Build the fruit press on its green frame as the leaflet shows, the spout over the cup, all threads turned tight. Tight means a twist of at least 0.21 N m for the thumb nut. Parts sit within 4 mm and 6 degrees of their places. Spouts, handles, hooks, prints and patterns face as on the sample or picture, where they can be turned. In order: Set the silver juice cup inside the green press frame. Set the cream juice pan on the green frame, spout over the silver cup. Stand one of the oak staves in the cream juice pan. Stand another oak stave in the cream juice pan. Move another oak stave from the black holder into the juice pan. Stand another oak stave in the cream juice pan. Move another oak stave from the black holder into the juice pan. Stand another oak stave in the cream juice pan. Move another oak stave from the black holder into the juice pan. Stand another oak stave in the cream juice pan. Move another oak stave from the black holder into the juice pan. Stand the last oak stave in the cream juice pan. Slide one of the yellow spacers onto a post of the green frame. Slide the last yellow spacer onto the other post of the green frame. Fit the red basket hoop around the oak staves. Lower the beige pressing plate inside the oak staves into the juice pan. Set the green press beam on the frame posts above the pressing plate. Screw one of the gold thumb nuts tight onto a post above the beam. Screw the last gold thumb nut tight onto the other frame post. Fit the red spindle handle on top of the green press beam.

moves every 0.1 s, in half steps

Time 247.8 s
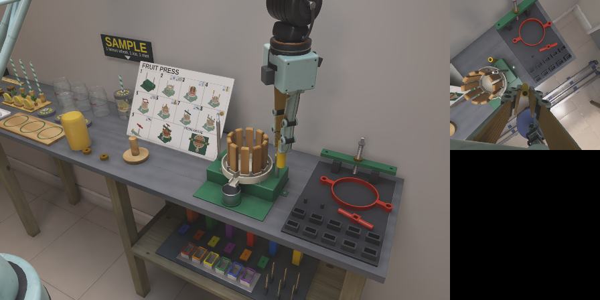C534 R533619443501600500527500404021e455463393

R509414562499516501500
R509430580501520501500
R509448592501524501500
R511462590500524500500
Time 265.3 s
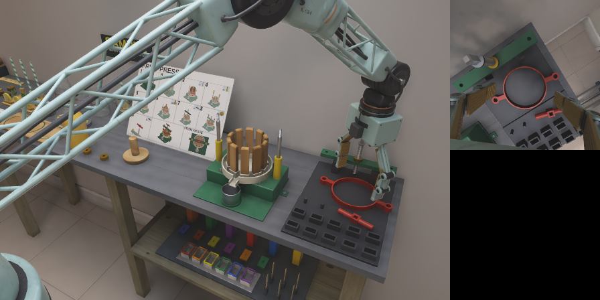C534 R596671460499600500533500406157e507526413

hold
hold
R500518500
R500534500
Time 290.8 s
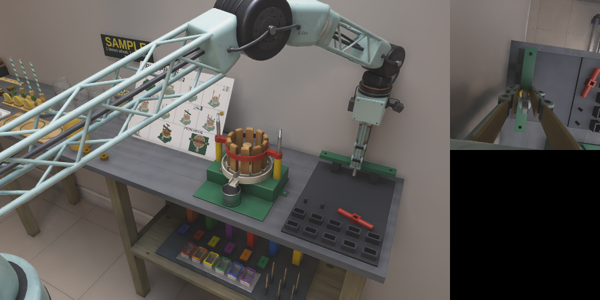C534 R604668484500600500451500413030e509544425

hold
hold
hold
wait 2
R497478500
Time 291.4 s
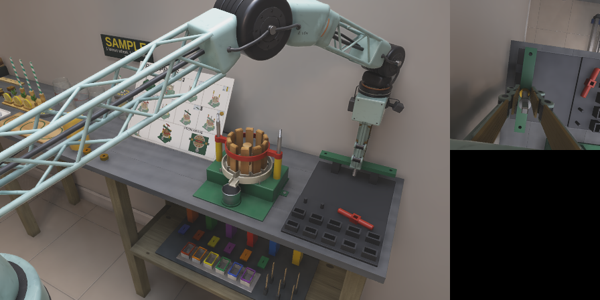C534 R604668483500600500451500413030e509544425

R493454499
R479424500
R460410499
R438414498
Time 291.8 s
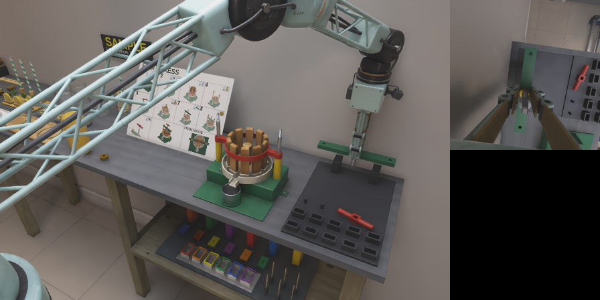C534 R599655483501600501451501413030e504531424

R419426497
R408444498497500503500
R402450498
R401454497
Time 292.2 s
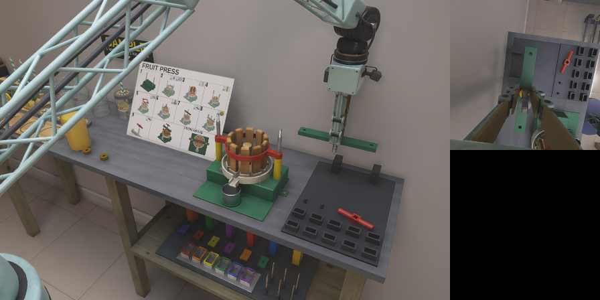C534 R580642483502600501451502413030e490508422

R401452497
R401452497
R404454497
R402454498
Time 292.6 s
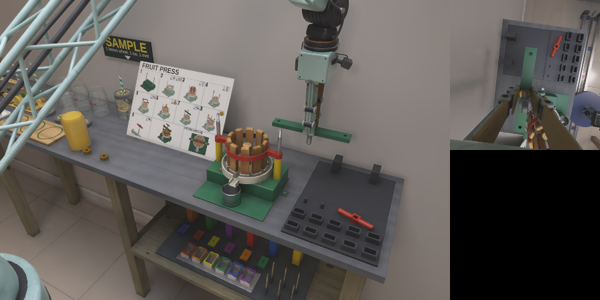C534 R559633482502600501451502413030e475491419

R401452497
R401452497
R402454498
R402454498
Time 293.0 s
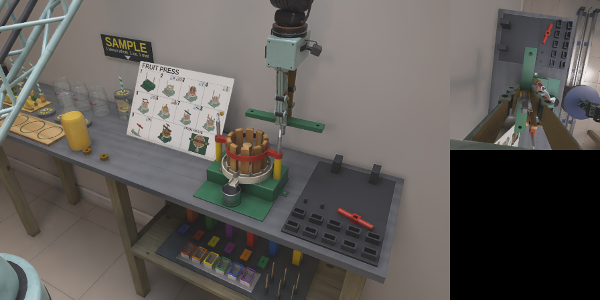C534 R537623482502600501451501413030e460476415

R402454498
R405458498
R413468498
R441494501
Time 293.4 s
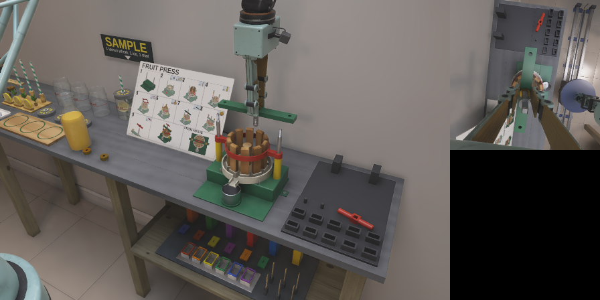C534 R517615481502600501451501413030e445466411

R470518500
R493524502
R500512500
R501502501
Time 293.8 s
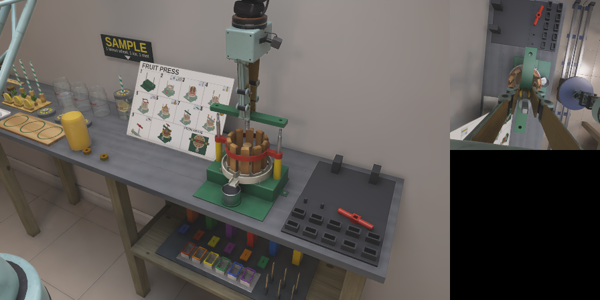C534 R513619481500600500451500413030e445466413

hold
hold
hold
R500506500501500499500
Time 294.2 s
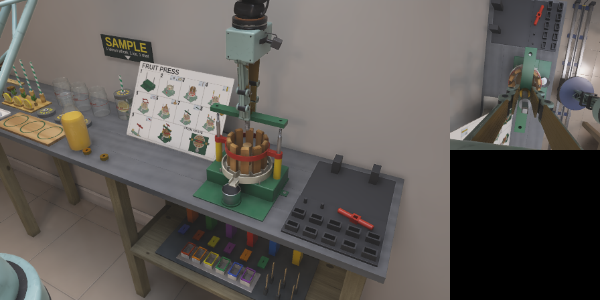C534 R513619481500600500451500413030e445466413

R500514500
R500516500
R500512500
R501512501
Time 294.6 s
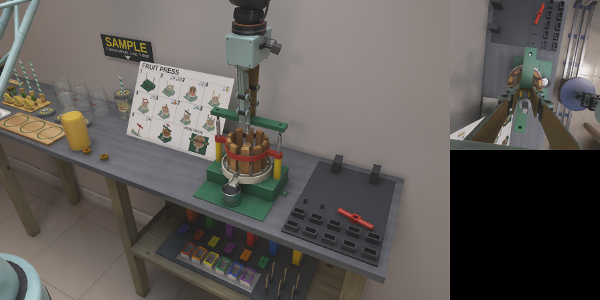C534 R513623481500600500451500413030e446467414

R500518500
R500518500
R500514500
R500514500
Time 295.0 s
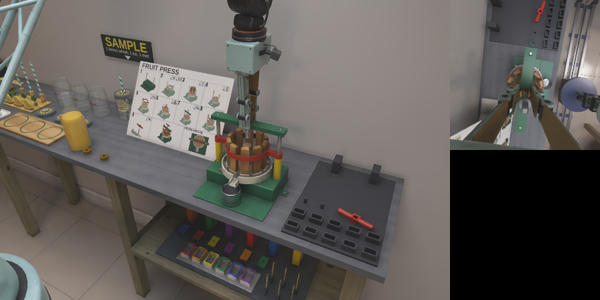C534 R513627481500600500451500413030e448469415

R500514500
R500508500
hold
hold
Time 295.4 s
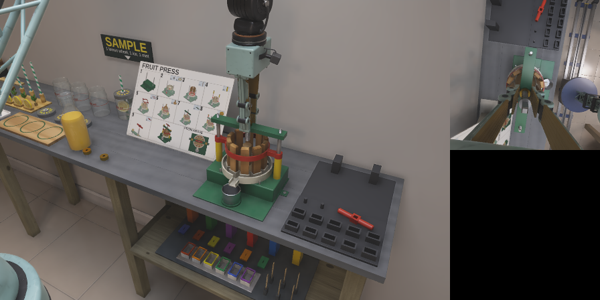C534 R513629481500600500451501413030e449470416

R500502500500500500510
R500502500500500500508
hold
hold
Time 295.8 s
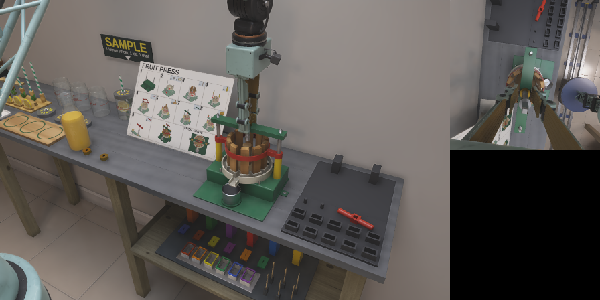C534 R513629481500600500451500413039e449470416

hold
hold
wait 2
R500476500
R500452500
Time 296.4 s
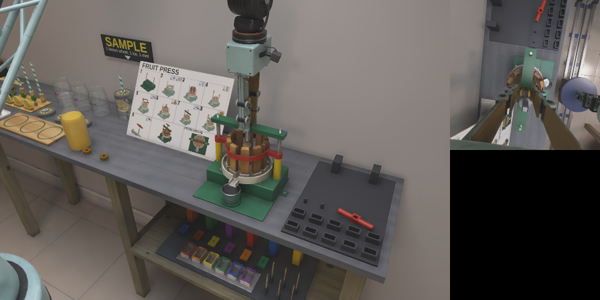C534 R513626481500600500451500413039e448469415

R499422499
R496408502500498500500
R479400508500494500500
R460410518499488501503
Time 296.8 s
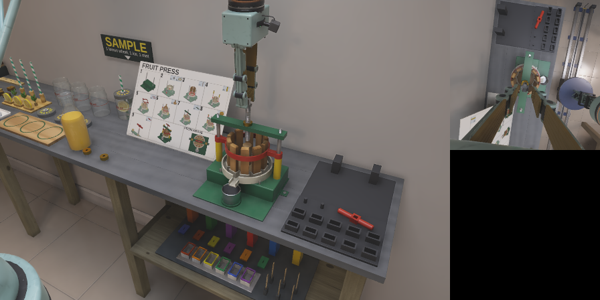C534 R510606482501600501453502411039e440462409

R435452531497478500500
R414494536497470500500
R404530538499468501500
R409544536500468503500
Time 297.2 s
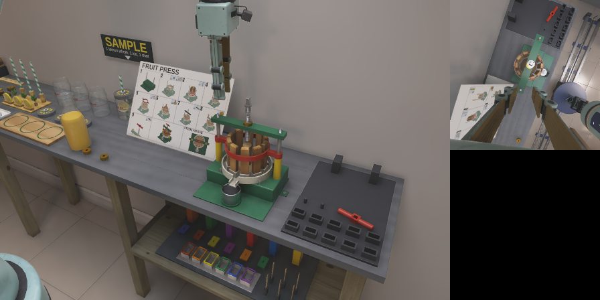C534 R492606490501600500473500404042e430458410

R410550535500468503500
R410552535500470503500
R408552533500470503500
R408552531500470503500
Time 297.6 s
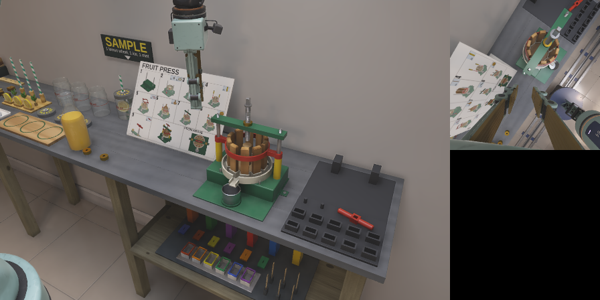C534 R472617497502600499497499400042e424460417

R407554529502470504500
R410552529503470503500
R411552528503470503500
R407550526500470503500
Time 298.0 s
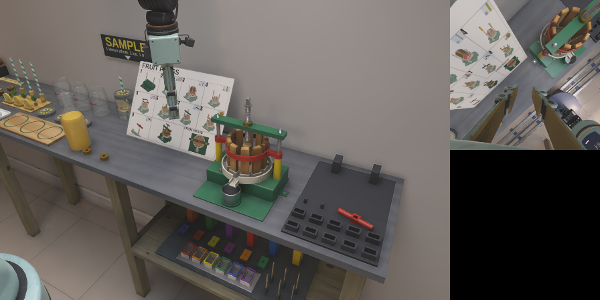C534 R452629503502600500519499402042e417462425

R407550527500470503500
R407552526502470504500
R408552525502470504500
R408552522502470504500
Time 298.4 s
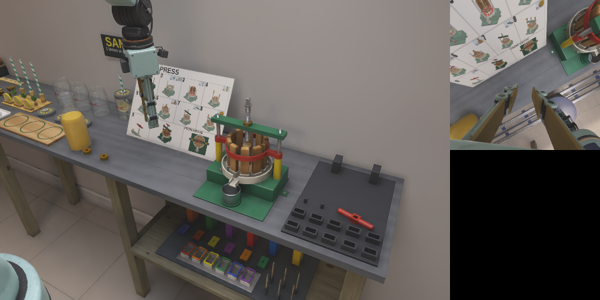C534 R432640509501600499541499409042e408466435

R408552522503470503500
R408552522501470501500
R406552521500470503500
R405552520502470504500
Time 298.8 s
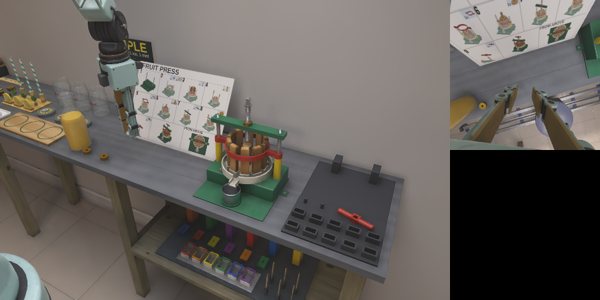C534 R412652514502600499561498421042e399471445

R406550518502470504500
R406550518502470504500
R408550519502470504500
R413546513500472503500
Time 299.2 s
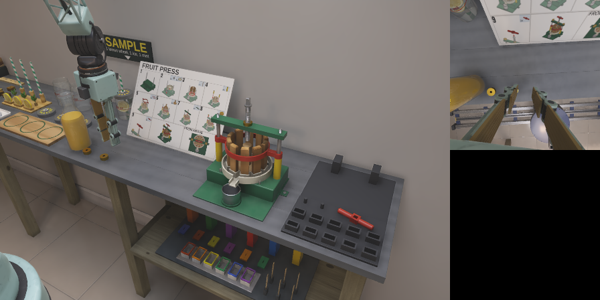C534 R391662517501600499578499437042e387478454

R433536512501478501500
R455524508503486503500
R479510503502494504500
hold
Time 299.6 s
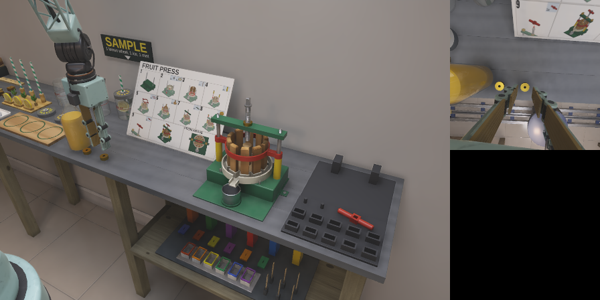C534 R383667519501600500583499444042e380481458

hold
hold
R500516500501504501500
R501536499500506500500
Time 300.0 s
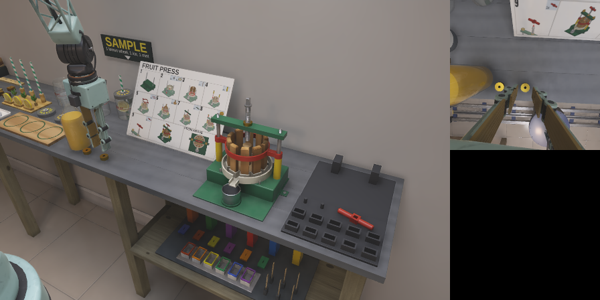C534 R383669519500600500582500443042e381482459

R501550499500508500500
R501552501500506500500
R500542500
R500528500
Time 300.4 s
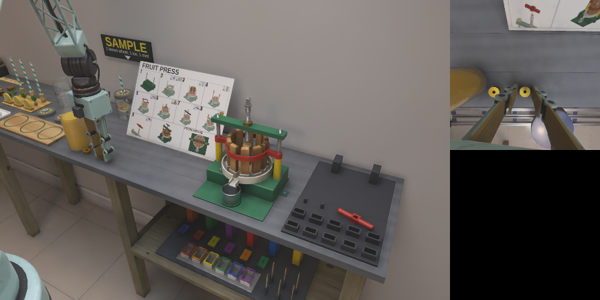C534 R383680519500600499580499440042e381489465

hold
R500502500
R500500500
R500500500500500500485
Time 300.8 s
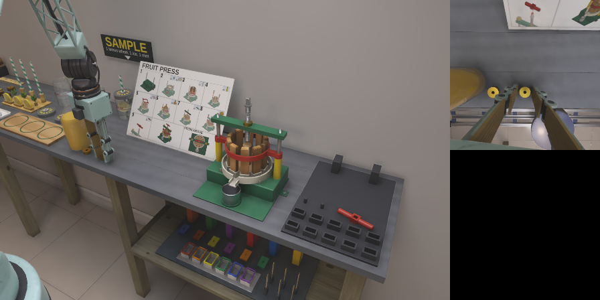C534 R383680519500600500580500440042e381490466

hold
hold
hold
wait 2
R500500500500500500495
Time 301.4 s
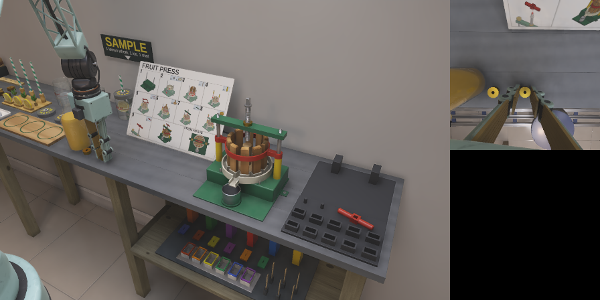C534 R383680519500600500580500440029e381490466

hold
hold
hold
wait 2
R503478497
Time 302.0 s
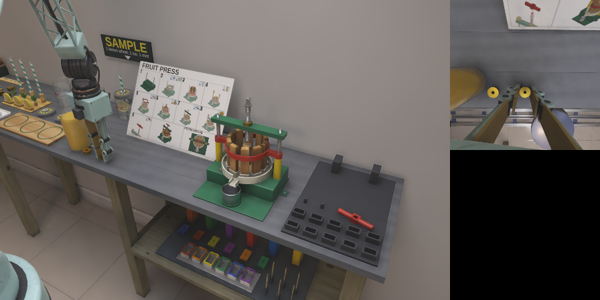C534 R383680519500600500580500440029e381490466

R508454491500498500500
R527434470500490500500
R545432452500480500500
R563442436499474501500
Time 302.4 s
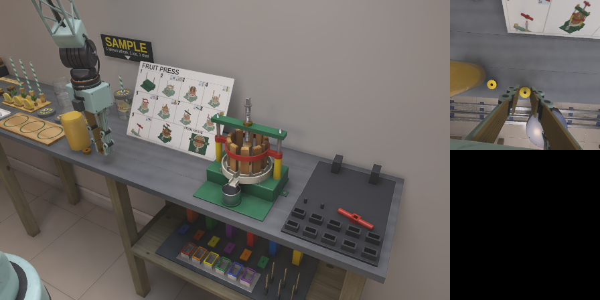C534 R389668513500600501585500447029e385480456

R571456429497472500500
R577464429496470499500
R580464429496468499500
R581462433497468497500
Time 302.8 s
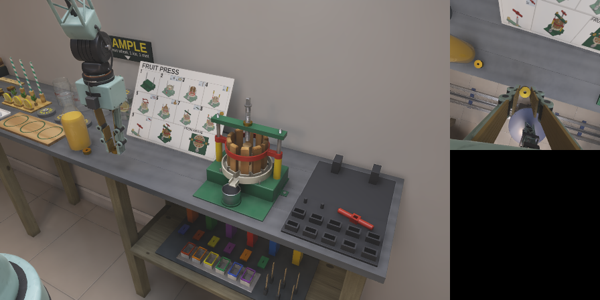C534 R405659497499600502595502467029e396469443

R583462437497468497500
R586462440496468496500
R589462443496468496500
R590460447496468496500
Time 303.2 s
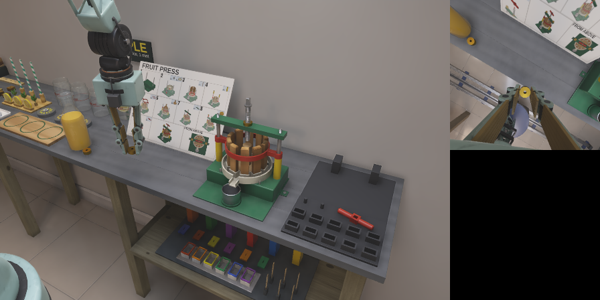C534 R423650484499600502600501491029e406462429

R593460449497466497500
R595462454497466497500
R597462458496466496500
R598460462496466496500
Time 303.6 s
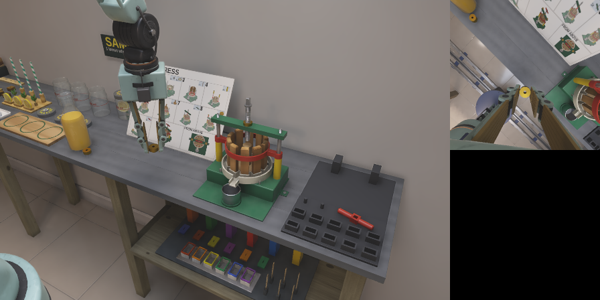C534 R444642474498600502598501517029e416457417

R600460466496466496500
R602460470498466496500
R603458474498466496500
R605460479498468496500
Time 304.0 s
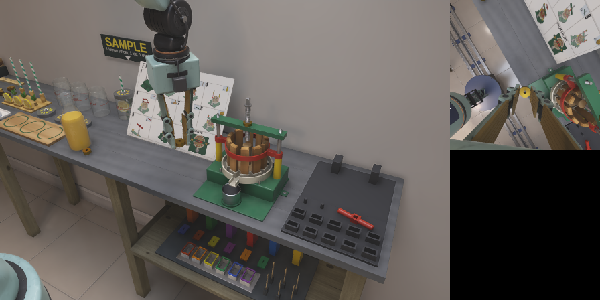C534 R465632467498600501591501542029e424455407

R605462484498468496500
R607462488498466496500
R607460491498466496500
R607462497498468496500
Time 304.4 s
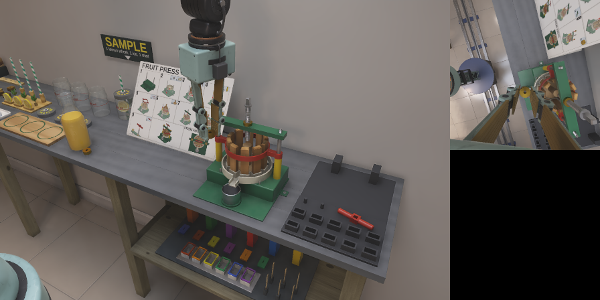C534 R488624464498600501577501564029e432456402

R606462501498468496500
R608462505498468496500
R609464507498468496500
R608466511501468496500
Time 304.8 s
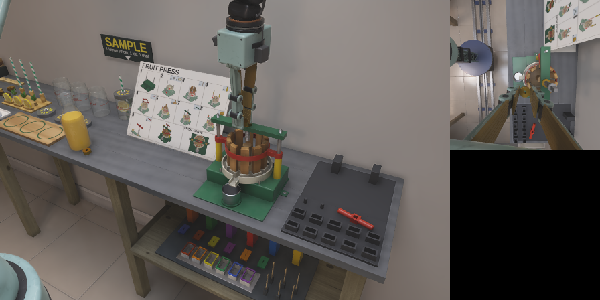C534 R511615464498600500559501581029e442459402

R607468515501470496500
R601486516501472496500
R590510519500474497500
R559532512500484497500
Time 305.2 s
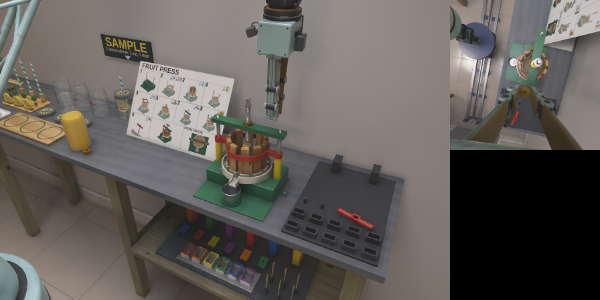C534 R532612467498600500540501592029e454467405

R526540507501494496500
R506530503
R500516503
hold
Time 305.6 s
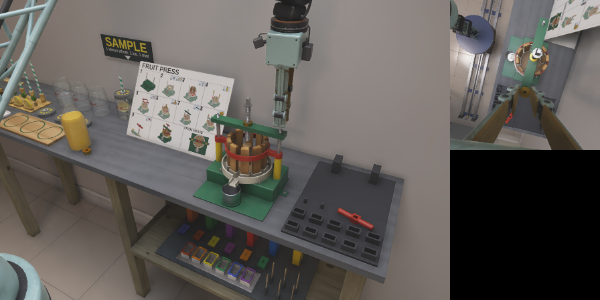C534 R535618468500600500538500593029e457470407

hold
hold
R501508501
R503516500
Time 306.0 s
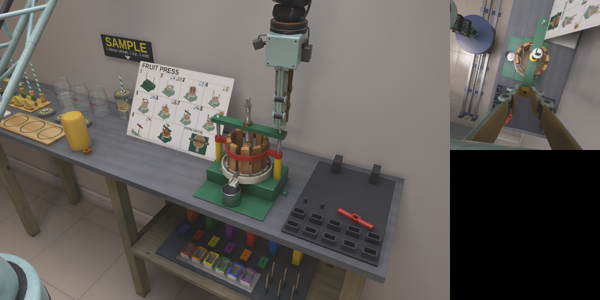C534 R535619468500600500538500593029e458470407

R503518500
R500512500501500499500
R500510500
R500510500
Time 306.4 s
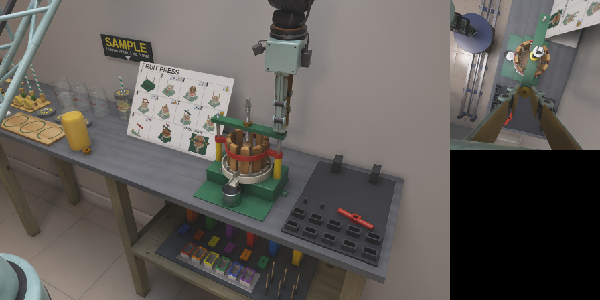C534 R536622468501600501538499593029e459471408

R500512500
R500510500
R500506500
hold
hold
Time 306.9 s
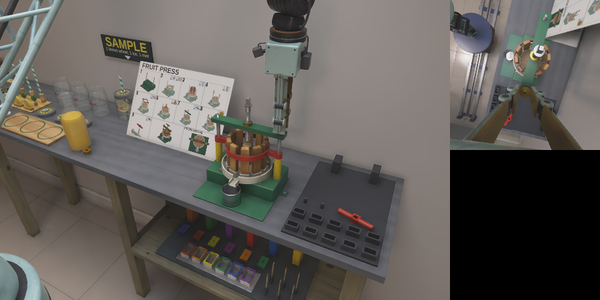C534 R536624468500600501538499593029e459472408

R500504500500532500500
R500504500500566500500
R500504500500580500500
R500504500500580500500
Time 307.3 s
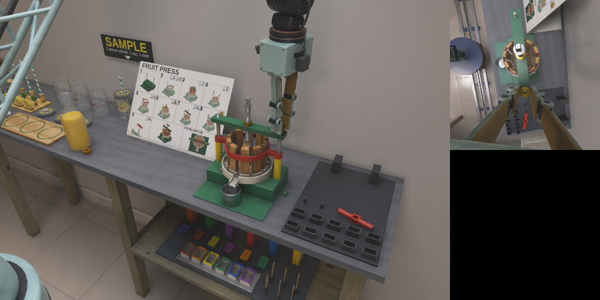C534 R536624468501600500576499566029e459472408

R500504500500580500500
R500504500500580500500
R500502500500580500500
R500502500500580500500
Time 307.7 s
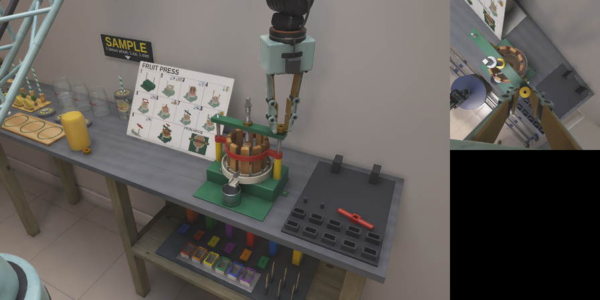C534 R536624468501600500599499511029e459472408

R500502500500580500500
R500502500500580500500
R500502500500580500500
R500502500500578500500
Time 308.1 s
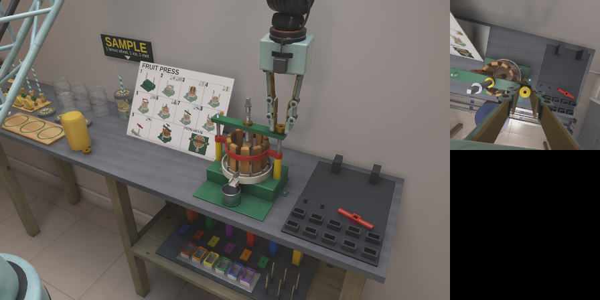C534 R536624468500600499588499452029e459472409

R500502500500578500500
R500502500500578500500
R500502500500578500500
R500502500500580500500
